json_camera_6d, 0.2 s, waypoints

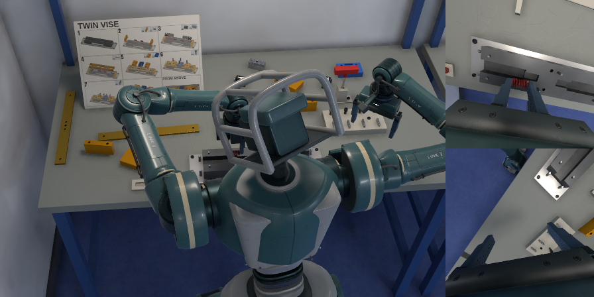R 447 -68 1691, 1 66 75, -84 -40 37, 110. L 36 4 1741, 1 66 76, 100 -6 5, 33. Base. Camera 1409, -1 -66 -75
{"right": {"position": [0.447, -0.068, 1.691], "rotation": [-0.547, 0.630, -0.551, -0.837, -0.403, 0.371], "gripper": 0.110}, "left": {"position": [0.036, 0.004, 1.741], "rotation": [-0.079, -0.752, 0.654, 0.997, -0.064, 0.047], "gripper": 0.033}, "base": [0.000, 0.000, 0.000]}

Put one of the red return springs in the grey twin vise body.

{"right": {"position": [0.447, -0.068, 1.691], "rotation": [-0.547, 0.629, -0.552, -0.837, -0.403, 0.370], "gripper": 0.110}, "left": {"position": [0.064, 0.005, 1.753], "rotation": [-0.079, -0.755, 0.651, 0.997, -0.067, 0.043], "gripper": 0.023}, "base": [0.000, 0.000, 0.000]}
